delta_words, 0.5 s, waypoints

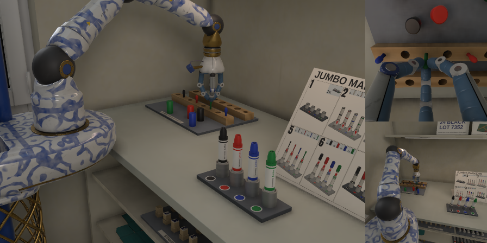R 96 441 1472, -1 100 1, -4 -1 100, 5, tips 0 -12 146, 9 5 146, -8 4 146. Base. Camera 522, 0 34 94, 100 1 0

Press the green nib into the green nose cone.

R right 10 up 70 near 72 tipaway 0 open 1t500517491i480489486m520489486 B500500500
